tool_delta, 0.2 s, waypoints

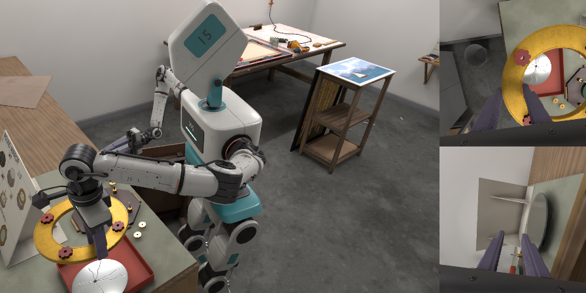R -444 873 1161, -69 2 -73, 2 100 2, 36. L -251 659 498, 0 100 0, -65 0 76, 43. Base. Camera 969, 4 56 82, 100 -7 0

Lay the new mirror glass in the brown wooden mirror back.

R522516472493496501500 L500500499499500500490
